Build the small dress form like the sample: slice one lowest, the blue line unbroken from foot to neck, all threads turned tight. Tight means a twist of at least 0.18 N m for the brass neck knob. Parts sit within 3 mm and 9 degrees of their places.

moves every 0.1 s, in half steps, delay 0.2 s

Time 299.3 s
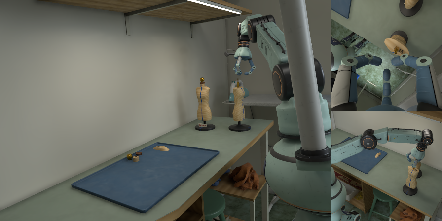C511 R602528609485597480559525577025t500479632i517510632m482510632e604476535

R452506477
R429524469503498501500t500494500i506503500m495503500
R417538464505494501500t500488501i511506501m490506501
R414546462505492501500
R416550463506492503500
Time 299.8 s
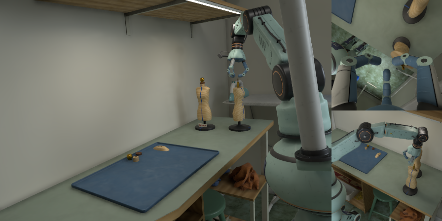C511 R592530604485597481559524577027t500478633i518511632m481511632e598468530

R418552466506492503500
R418554469508492502500
R416556470508490502500
R416558470509488504500
R415558472509488504500
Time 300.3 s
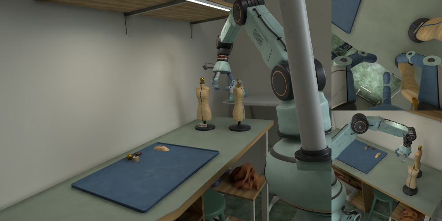C511 R567546594484598486551520584049t500467633i528516633m472516633e586459520

R418558478511490503500
R417560480511490503500
R417562483510488501500
R415562489510486501500
R414558491511488503500
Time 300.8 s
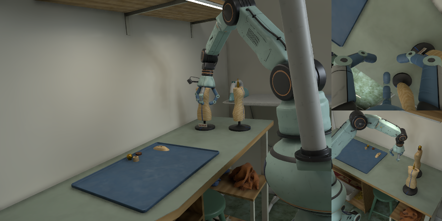C511 R543562587483598494541513590049t500467633i528516633m472516633e576459517

R412554491511488503500
R410548487511488503500
R407540482511488503500
R405530471513486502500
R405522462513486502500
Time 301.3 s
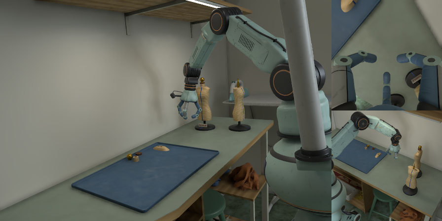C511 R519577584482598501530504595049t500467633i528516633m472516633e563467519

R408516451510488501500
R412512447510488501500
R417514439510488501500
R425518432510490501500
R441524430509492500500
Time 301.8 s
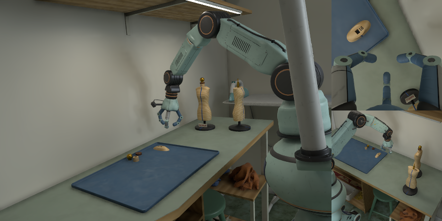C511 R493583572481598509518494598049t500467633i528516633m472516633e551470513

R460528433507492500500
R481526451504494502500
R497518470503496501500
R502510487
hold
